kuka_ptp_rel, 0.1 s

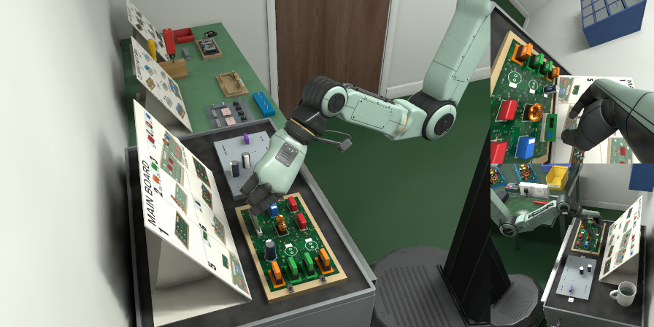R joints -25 15 107 5 -74 -52, 641 263 84, 51 -20 -84, 39 92 2, 14, tips 19 33 149, 20 79 150, 8 52 88, -13 49 79. Torso joints 778. Camera 639 934 710, 2 -79 -61, -100 3 -8

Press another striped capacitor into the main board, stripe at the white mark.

PTP_REL {A1 3.37, A2 0.25, A3 -0.16, A4 5.45, A5 -1.71, A6 -5.99}
GRIP(13.6)
